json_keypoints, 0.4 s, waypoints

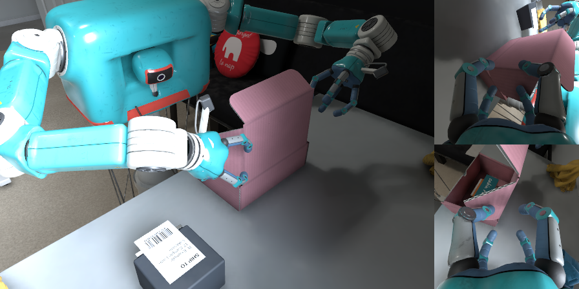R 555 -93 173, -8 79 -60, 92 -17 -35, 56, tips 0 -35 123, 35 0 123, 0 35 123, -35 0 123. L 543 212 179, -1 -80 -59, 41 -55 73, 57, tips 0 35 123, 35 0 123, 0 -35 123, -35 0 123. Camera 926 -427 575, -63 50 -59, 64 77 -2
{"right": {"points": [564.6, -187.8, 245.1, 519.7, -86.1, 185.9, 590.3, -99.1, 159.5], "thumb": [0.0, -34.8, 123.2], "index": [35.2, 0.0, 123.3], "middle": [0.0, 35.1, 123.2], "ring": [-34.9, 0.0, 123.0]}, "left": {"points": [544.5, 309.1, 249.9, 558.5, 191.5, 206.8, 527.1, 233.5, 150.7], "thumb": [0.0, 35.2, 123.3], "index": [35.0, 0.0, 123.5], "middle": [0.0, -35.0, 123.3], "ring": [-34.5, 0.0, 123.3]}}

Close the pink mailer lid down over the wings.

{"right": {"points": [534.8, -162.5, 243.7, 495.1, -60.8, 180.8, 567.8, -74.6, 159.7], "thumb": [0.0, -35.3, 123.4], "index": [35.3, 0.0, 123.2], "middle": [0.0, 35.1, 123.0], "ring": [-35.8, 0.0, 123.1]}, "left": {"points": [518.0, 279.8, 248.0, 535.7, 163.0, 204.3, 508.5, 205.4, 146.8], "thumb": [0.0, 35.5, 123.2], "index": [34.9, 0.0, 123.5], "middle": [0.0, -35.4, 123.8], "ring": [-34.7, 0.0, 123.3]}}
